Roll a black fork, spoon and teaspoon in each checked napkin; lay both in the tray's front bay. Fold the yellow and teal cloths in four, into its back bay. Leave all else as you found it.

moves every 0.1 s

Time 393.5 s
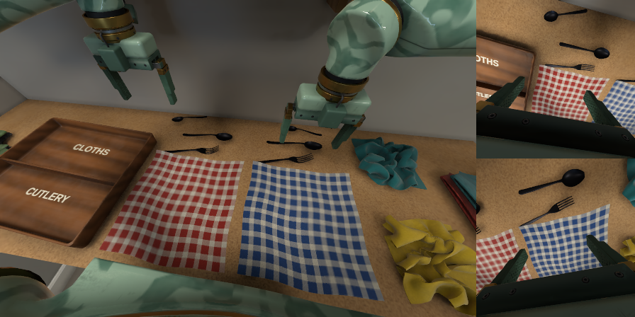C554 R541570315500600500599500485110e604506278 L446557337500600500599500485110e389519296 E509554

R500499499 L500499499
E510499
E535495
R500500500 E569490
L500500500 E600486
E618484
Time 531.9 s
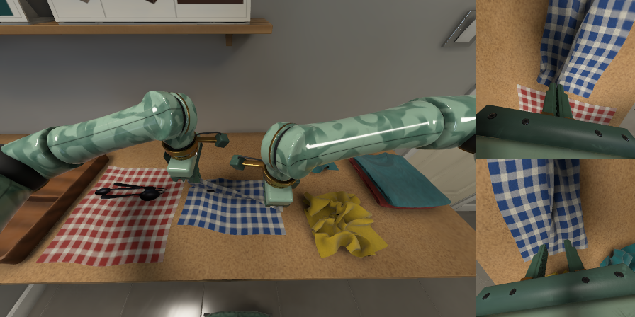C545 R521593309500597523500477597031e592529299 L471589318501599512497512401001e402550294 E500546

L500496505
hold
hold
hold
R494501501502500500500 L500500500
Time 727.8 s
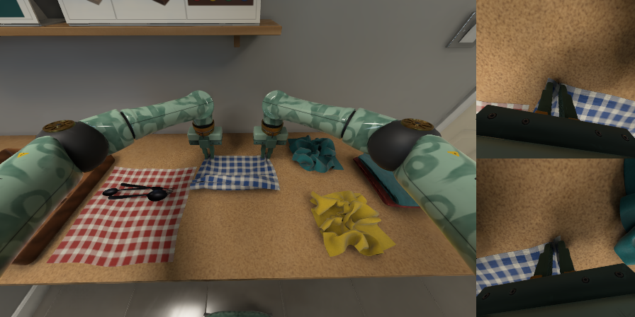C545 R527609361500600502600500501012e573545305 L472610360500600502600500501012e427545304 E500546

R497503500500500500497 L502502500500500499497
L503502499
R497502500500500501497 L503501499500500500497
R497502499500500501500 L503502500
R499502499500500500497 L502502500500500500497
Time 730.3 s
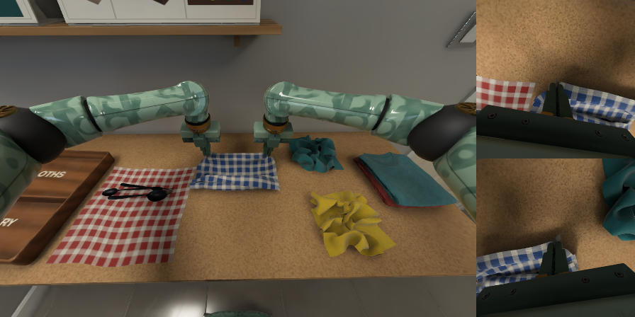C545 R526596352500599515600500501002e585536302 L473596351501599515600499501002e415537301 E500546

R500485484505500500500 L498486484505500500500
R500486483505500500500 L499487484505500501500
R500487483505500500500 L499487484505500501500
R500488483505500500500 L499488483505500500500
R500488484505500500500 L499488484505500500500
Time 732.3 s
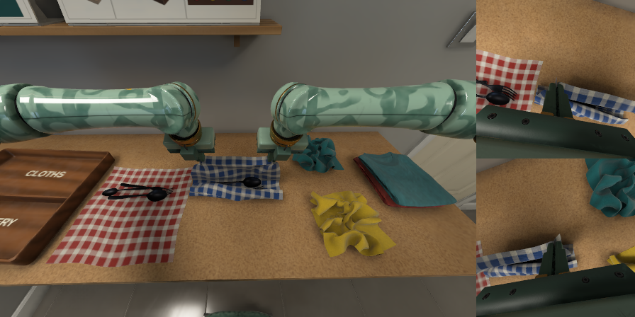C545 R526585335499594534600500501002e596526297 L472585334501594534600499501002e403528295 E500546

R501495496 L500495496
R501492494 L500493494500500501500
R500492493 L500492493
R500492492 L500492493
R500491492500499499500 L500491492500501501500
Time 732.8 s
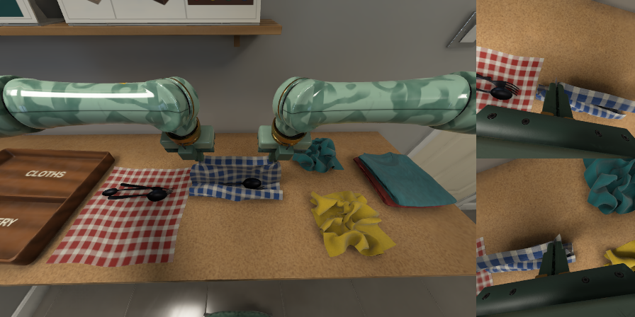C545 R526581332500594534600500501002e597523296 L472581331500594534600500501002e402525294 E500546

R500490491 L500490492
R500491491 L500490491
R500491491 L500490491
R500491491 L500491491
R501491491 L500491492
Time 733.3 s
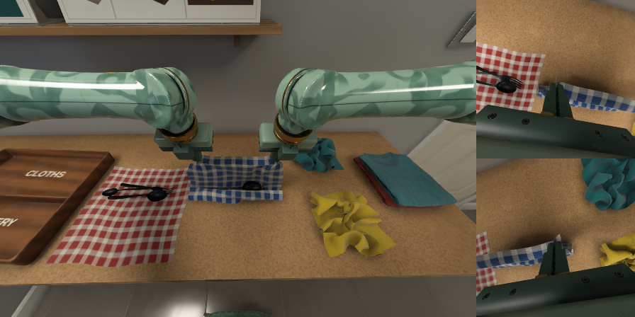C545 R526576327500594534600500501002e597519295 L473576327500594534600500500002e402521293 E500546

R501491492 L500492492
R500492493 L500493492
R500494493 L500493493
R500496495
L500498498
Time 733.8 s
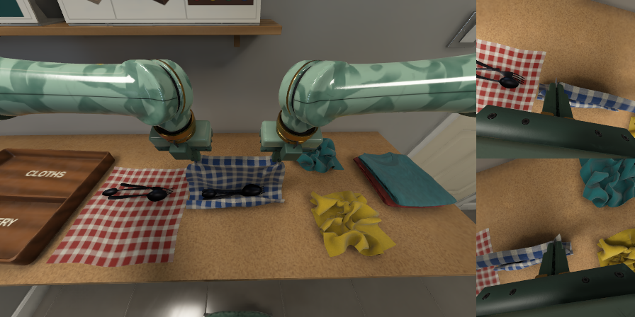C545 R526573324500594534600500501002e598516294 L473573324500594534600500500002e402518292 E500546

hold
hold
hold
hold
hold
R500504504 L500505503
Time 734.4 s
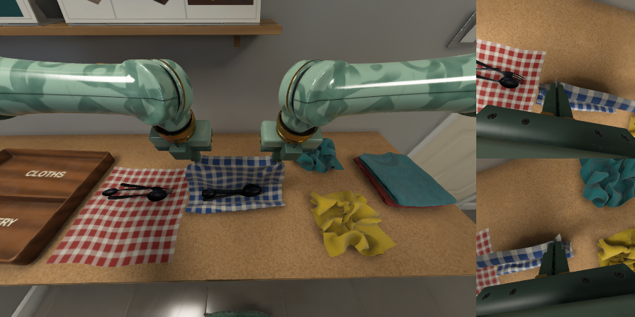C545 R526573324500594534600500501002e598516294 L473573324500594534600500500002e402518292 E500546

R500509509499500500500 L500510508499499500500
R500513512 L500514511498499500500
R500514513499501500500 L500514513
R500515512499501500500 L500514512499500500500
R500515514499500500500 L500515513498500500500
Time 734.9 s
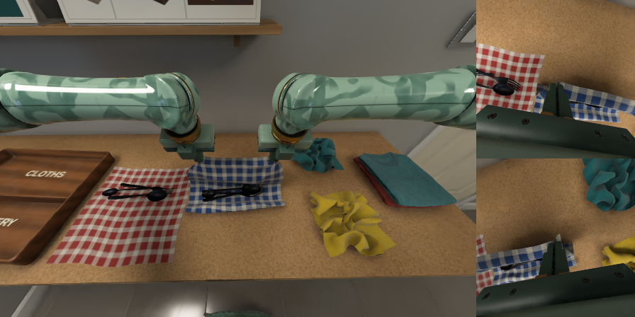C545 R526581331500595532600499501002e596521296 L473581330499595532600500501002e403523294 E500546

R500516515498500501500 L500516515498500500500
R500516516498500501500 L499516516498500500500
R500516517498500500500 L499516516498500500500
R500516517498500500500 L500517516498500500500
R500517517498500500500 L500517518498500500500
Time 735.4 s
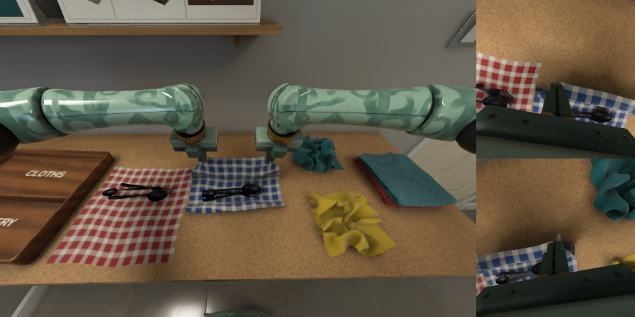C545 R526590340500596527600500501002e594529298 L473590339499596527600501501002e406530296 E500546

R501516518498500500500 L500516518498500500500
R501516518498500500500 L500516518498500500500
R500516518498500500500 L499515518498500500500
R500515518498500500500 L499515518498500500500
R500515518 L500515518
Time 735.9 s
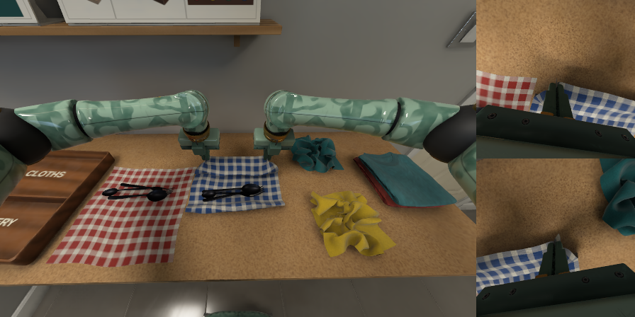C545 R526598349500597523600500501002e589536301 L472599349499597523600500501002e410537299 E500546

R500514517499500500500 L500514517499500500500
R500513517499500500500 L500513517499500500500
R500510517499500500500 L499510517499500500500
R500508517 L500509516
R500506516 L500506516
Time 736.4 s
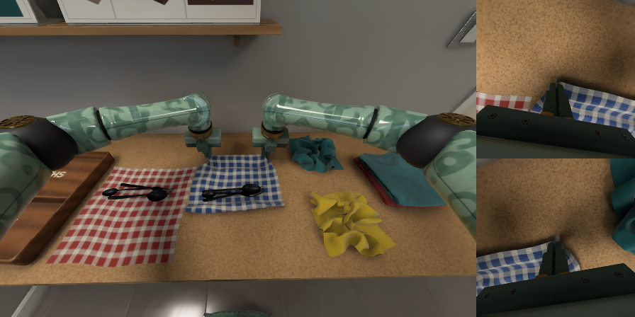C545 R526605358500598521600500501002e583541303 L472605358499598520600500501002e416542301 E500546

R501505515 L500504514
R500502509 L499502509
R500500503
L500499500
hold
hold
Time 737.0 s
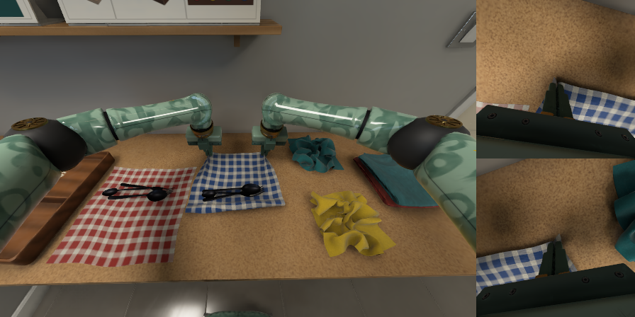C545 R526606362500598521600500501002e580542303 L472606361499598521600500501002e419543302 E500546

B501500500
B504500500
B508500500
B512500501
B515500501
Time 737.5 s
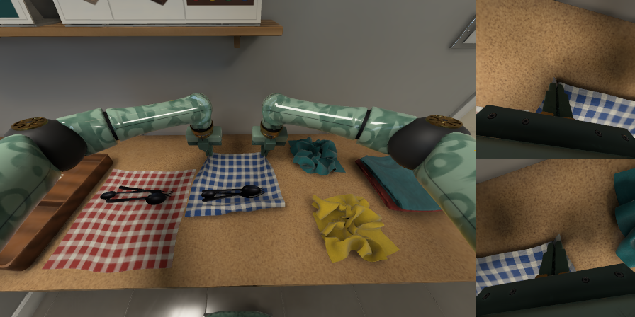C545 R526606362500598521600500501002e581542302 L472606361499598521600500501002e419543301 E500546

B516501501
B517501501
B518500501
B518500501
B516500501
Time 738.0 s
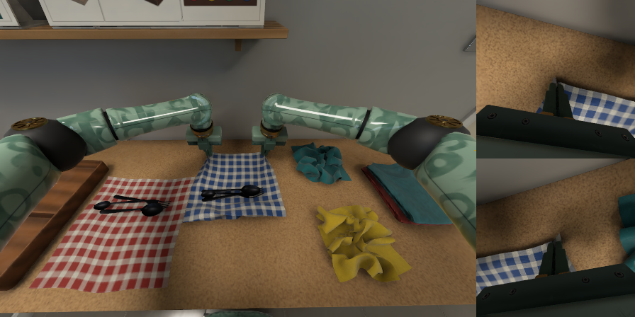C545 R526606362500598521600500501002e580542303 L472606361499598521600500501002e419543302 E500546

B513500500
B510500500
B507500500
hold
hold
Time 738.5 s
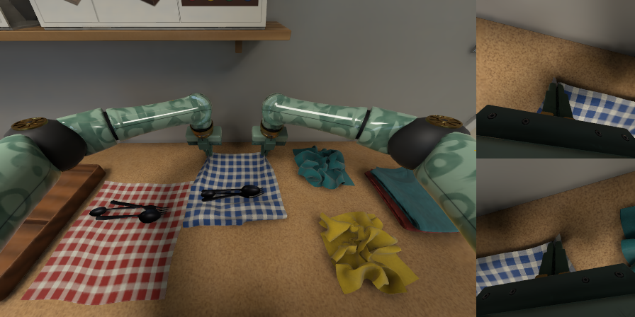C545 R526606362500598521600500501002e580542303 L472606361499598521600500501002e419543301 E500546

hold
hold
hold
R502500502502500500500 L502500503502500500500
R503500505504500500500 L504499506504500500500
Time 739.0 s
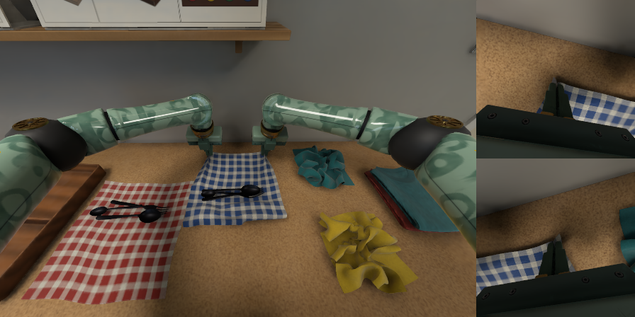C545 R526606362500597523600500501002e581542303 L473606362499597522600500501002e419543302 E500546

R505501507505500500500 L505499508505501500500
R506501508505500500500 L505500509505501500500
R506500509505500500500 L506500510505501500500
R506500509504500500500 L506500509505500500500
R505500509504500500500 L505500508504500500500
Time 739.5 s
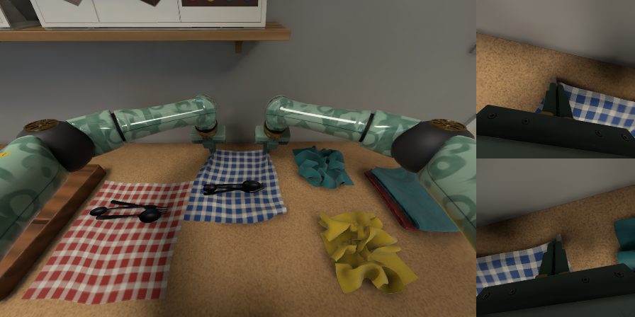C545 R529607367500595530600500501002e583544303 L476606367500595531600500501002e422544302 E500546

R505499508 L504500507503500500500
R503499504502501500500
L501500501501500500500
hold
hold
hold
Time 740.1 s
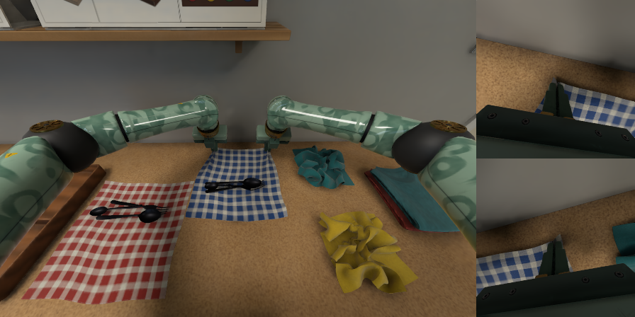C545 R530607369500595533600500500002e583544302 L476607368500595532600500500002e423545303 E500546

R500501499498499500500 L500500499498500500500
R500502499497499500500 L500501499497500500500
L500501500497500500500
R500500499499500500500 L500500500
hold
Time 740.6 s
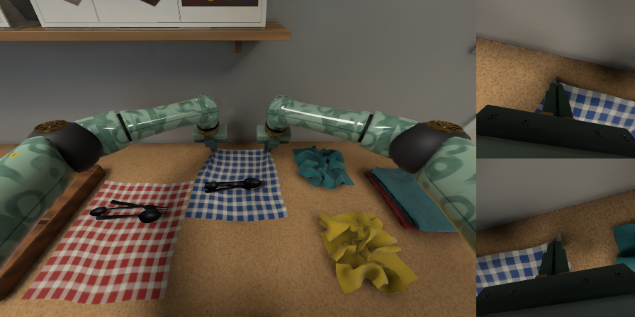C545 R530607368499596530600500501002e582544303 L476607368500596529600500500002e424545303 E500546

hold
R502500500500500499510 L499500499501500500510
R504500500500500499518 L497500499501500500518
R504500500 L496500499
R504499500500500500510 L495499500500500500510
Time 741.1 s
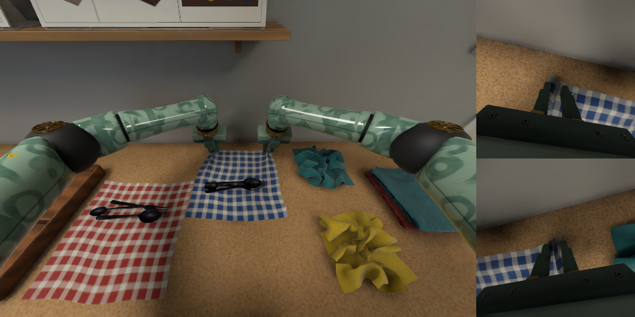C545 R531607369500596529600499501020e583544302 L476607368500595530600500500020e423545303 E500546

R504499499 L496499500
R504499499 L496499499
hold
R501500500
hold
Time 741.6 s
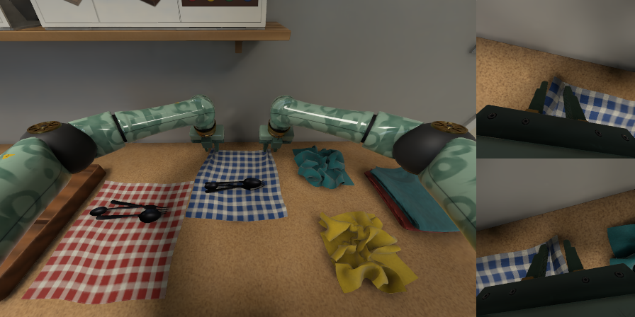C545 R532607369500596529600500501030e584544302 L474607368500596530600500500030e422545302 E500546

hold
R500499499
hold
R500497499499500500503 L500498499500500500503
R500487496497500500500 L500488496498500500500
R499476491496501501500 L499477492496500500504
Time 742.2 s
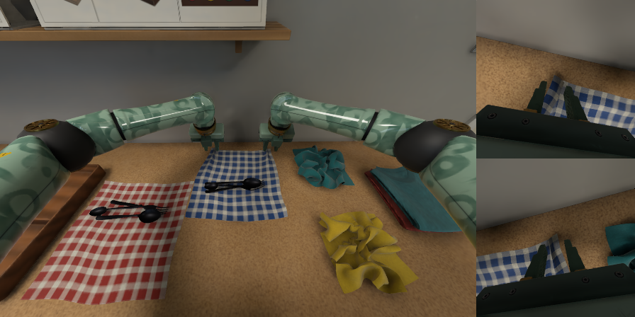C545 R532604368500596527600500501033e584543302 L474604367500596528600500500034e422544302 E500546

R499474485495501500500 L498475486495500500500
R498480480495500500500 L498480480494500500500
R497485472495500500500 L497486472494500500500
R498487464494500500500 L496488465494500500500
R498488456494500500500 L495489456494500500500
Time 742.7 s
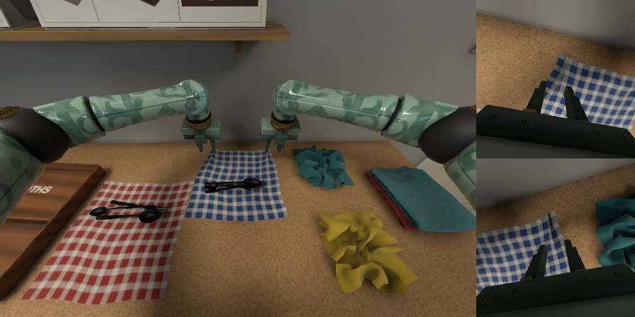C545 R531595354500598518600500500033e589536301 L473595354500598519600500500034e416538301 E500546

R497491451494500500500 L495491451494500500500
R497494449494500500500 L495495449494500500500
R498496450493500500500 L496498450494500501500
R498499452494500500500 L496500452494500501500
R498501454495500500500 L497501454494500500500
